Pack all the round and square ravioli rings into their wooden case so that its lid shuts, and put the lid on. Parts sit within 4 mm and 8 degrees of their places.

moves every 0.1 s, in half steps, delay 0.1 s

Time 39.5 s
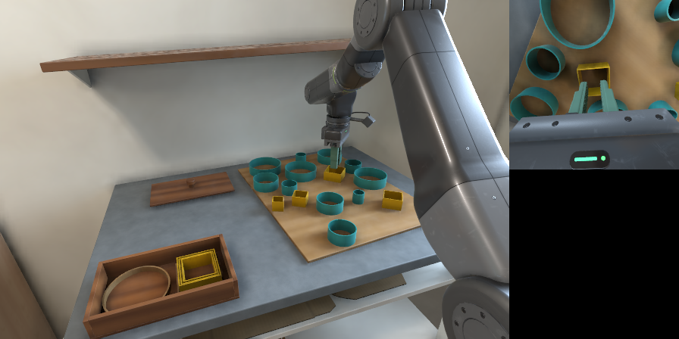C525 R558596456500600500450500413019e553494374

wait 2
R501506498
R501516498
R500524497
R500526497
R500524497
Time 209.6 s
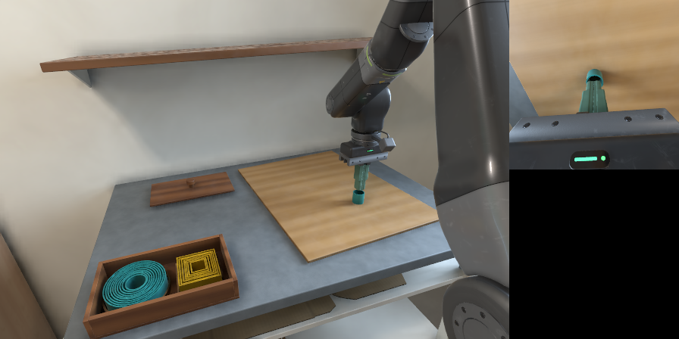C525 R565596419500600500404500472000e557476351

hold
R500498497
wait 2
R500498497500500500540
R500498497500500500540
R500498497500500500540
R501498498500500500540
R501498498500500500532
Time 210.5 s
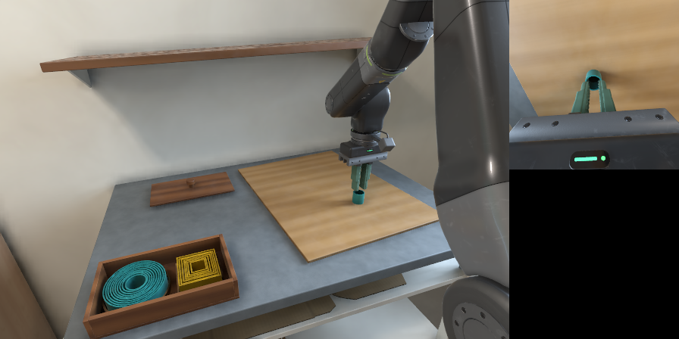C525 R565596419500600500404500472036e557475351

hold
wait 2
R500504497
R500510497
R500514497
R500514497
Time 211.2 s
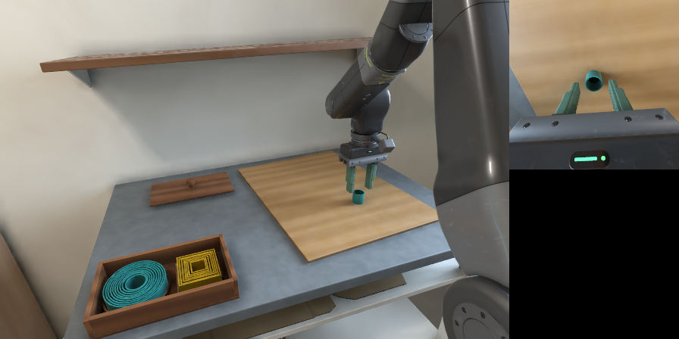C525 R565597419500600500404500472046e557476352

R500510497
hold
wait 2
R501498498500500500480
hold
hold
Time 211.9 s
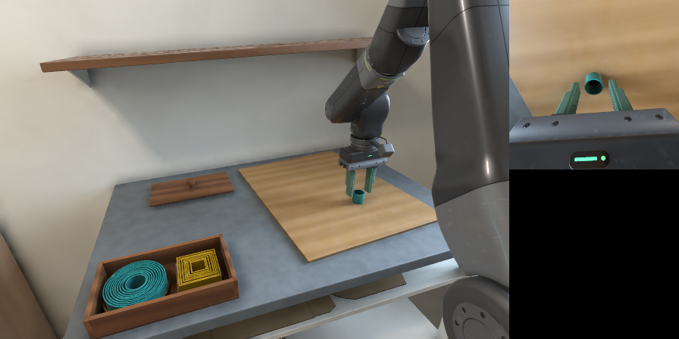C525 R565599419500600500404500472046e557477353

hold
hold
R500500497501500498496
R500492497
R500478497502500501496
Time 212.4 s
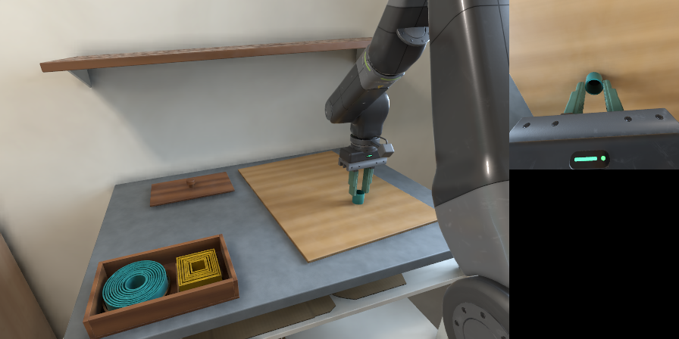C525 R565599419501600500404501472029e557476352

R498460499
R495444496
R481448489
R461468476
R436488463
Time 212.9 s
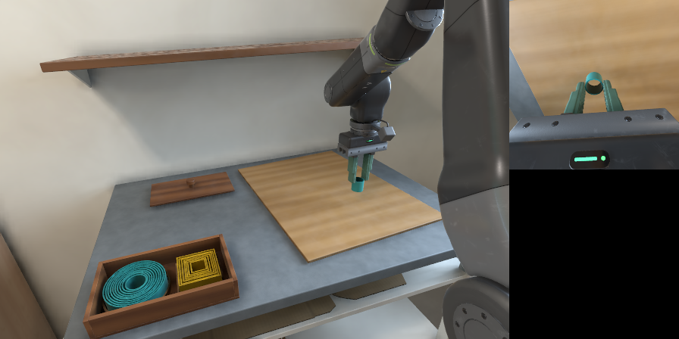C525 R560588417500600501404500472029e556472344

R418498452
R410498446
R407498444
R406498446
R408500447
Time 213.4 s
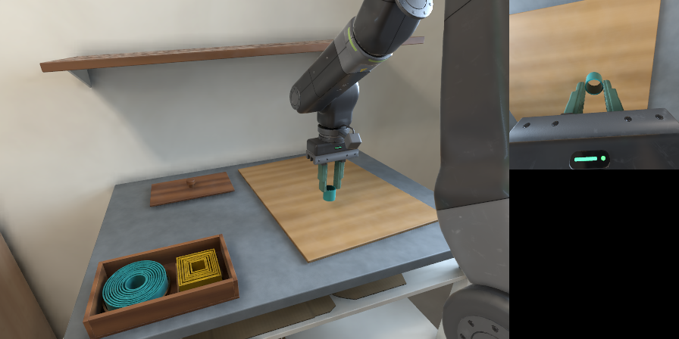C525 R536588403501600501404501472029e548469334

R408500447
R409500445
R409498445
R408498447
R408500447
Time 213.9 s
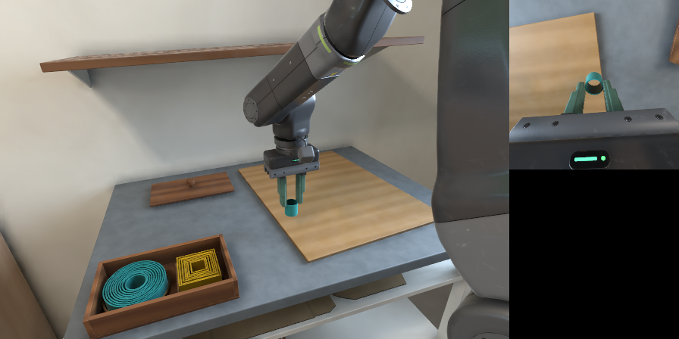C525 R511588389501600501404501472029e540468326

R408500447
R408498447
R408498447
R408500447
R408500447
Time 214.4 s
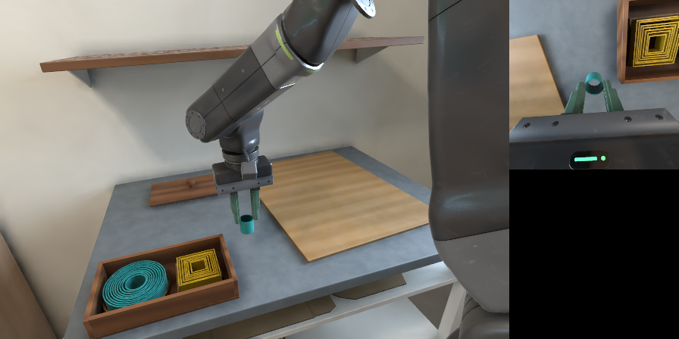C525 R485588375501600501404501472029e531469321

R408500447
R408500447
R408498447
R408498447
R409500448
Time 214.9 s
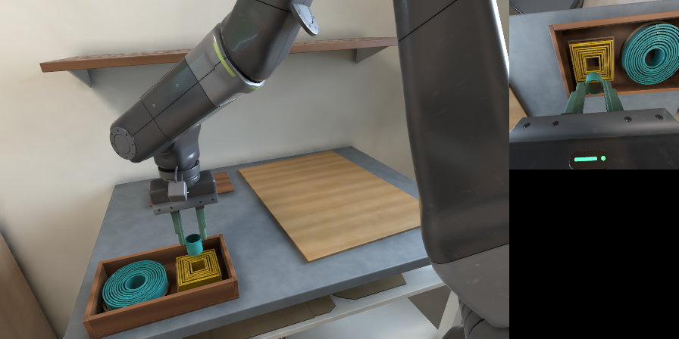C525 R459588360500600501404501472029e518473316

R409500448
R418500452
R434498461
R456502475
R479508487
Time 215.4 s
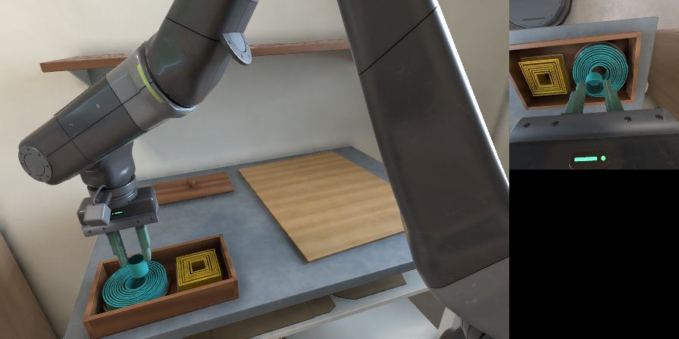C525 R439588349500600501404501472029e507478313

R495506496
hold
R503500500
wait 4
R504498501
hold
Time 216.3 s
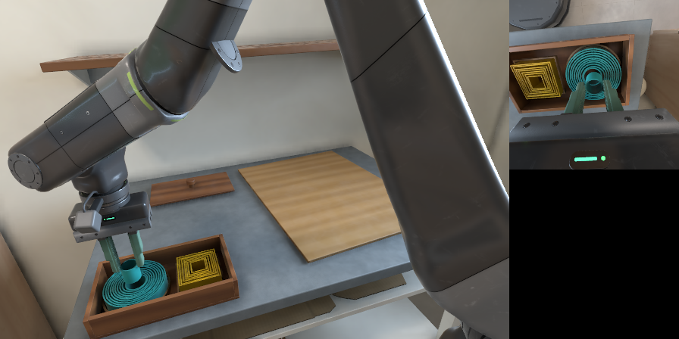C525 R438589349500600500404500472029e506479313

hold
hold
R503504500
R504508501
R504510501
R503510500
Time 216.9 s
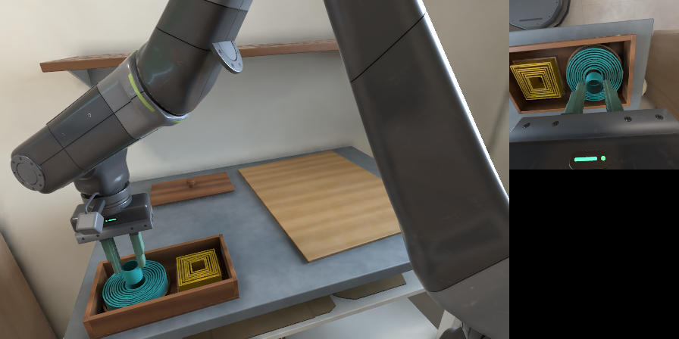C525 R439591349500600500404500472029e506479313

R501510498
R501510498
R503512500
R503516500
R502522501
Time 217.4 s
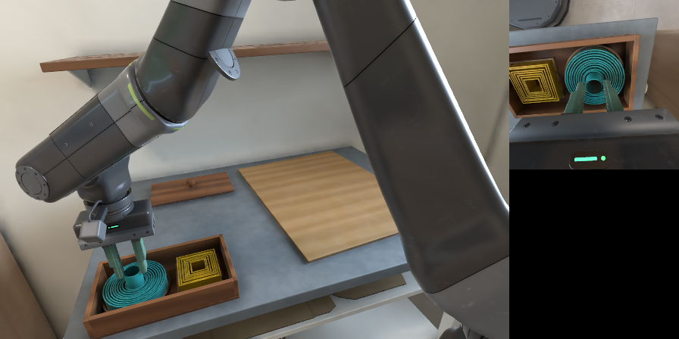C525 R439594349500600500404500472029e504480313

R502524501
R503518500
R501510498
hold
hold
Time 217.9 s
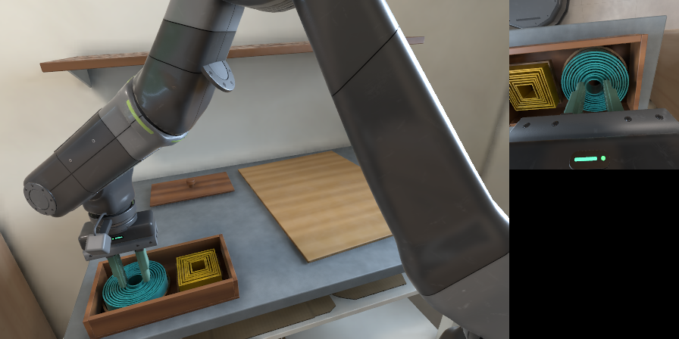C525 R439599349500600500404500472029e502482314

hold
R503498500500500500510
R503498500500500500505
hold
hold
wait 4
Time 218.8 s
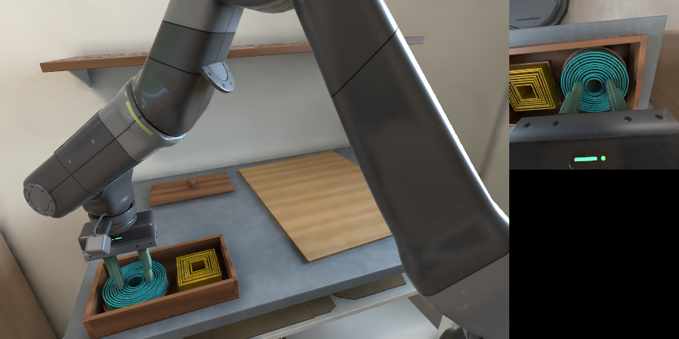C525 R439599349500600500404500472039e502482314

hold
hold
R502490501
R501476506
R503472522500498500500
R506478549500496500500
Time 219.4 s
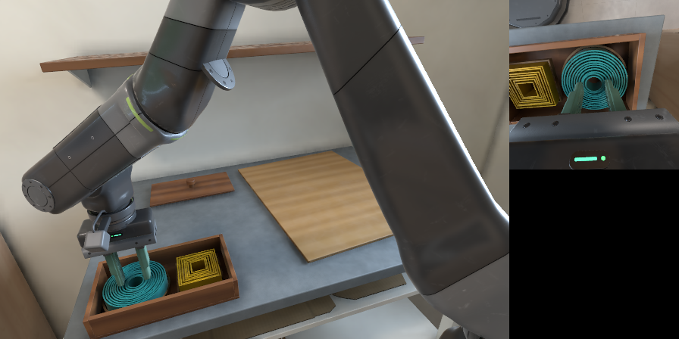C525 R438596350500600500404500472034e504481315

R505486578502496501500
R506494599502496501500
R507498609504496501500
R507500612504494501500
R507498612504494501500
